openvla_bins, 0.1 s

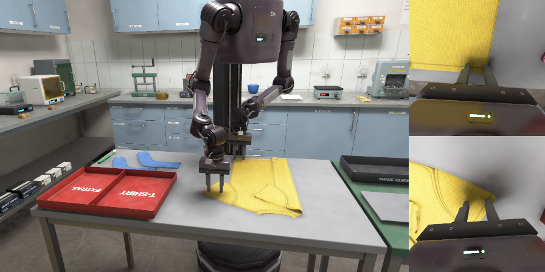R 40 199 960, 2 95 32, -98 -4 18, 36. L 169 103 1237, 2 95 32, -98 -4 18, 32. Base. Camera 509, -2 -95 -32

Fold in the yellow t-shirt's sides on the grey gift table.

128 128 128 128 128 128 66 128 128 128 128 128 128 57 128 128 128
